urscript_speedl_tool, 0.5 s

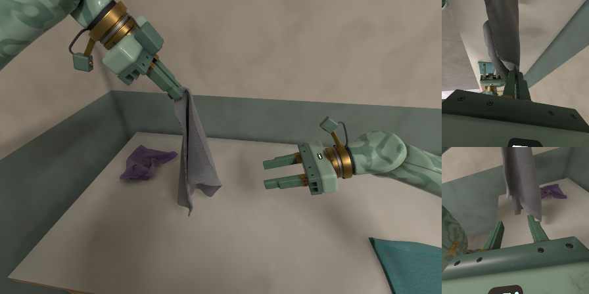R 110 308 294, -92 38 13, 14 1 99, 50. L -90 142 365, 54 81 21, 4 -28 96, 4. Base. Head 8 38. Camera 1422, 0 62 79, 100 0 0

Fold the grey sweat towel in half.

speedl(in_tool([0.083, -0.042, 0.095, 0.00, 0.12, 0.00]), a=5) # right
rq_move(138) # right
speedl(in_tool([0.000, 0.000, 0.000, 0.00, 0.00, 0.00]), a=5) # left
rq_move(255) # left
set_base([0.000, 0.000, 0.000])
set_head([0.00, 0.00])
